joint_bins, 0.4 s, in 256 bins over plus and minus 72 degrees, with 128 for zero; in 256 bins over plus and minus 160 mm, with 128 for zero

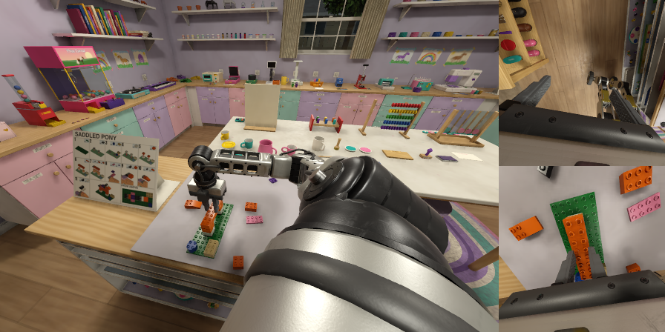R joints 30 57 -36 103 -118 96 100, 406 -335 94, 0 0 -100, -94 -34 0, 24. L joints -5 115 19 107 117 -95 23, 351 395 377, 0 0 -100, 0 -100 0, 110. Torso joints 432. Base. Head -58 36. Camera 85 -74 561, 43 -69 -59, -85 -53 0

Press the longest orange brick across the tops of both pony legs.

126 127 127 126 126 125 127 1 127 129 129 127 129 128 128 255 127 128 128 128 128 128
